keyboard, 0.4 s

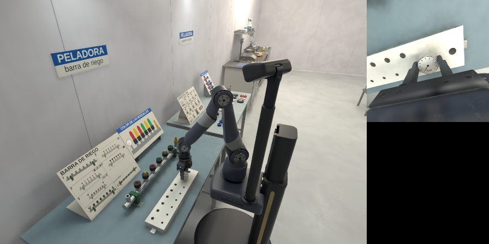R -1 862 927, 0 100 0, 43 0 90, 49. Base. Camera 925, 0 47 88, 100 1 0

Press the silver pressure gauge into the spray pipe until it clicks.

> a19 r76 s12 x10
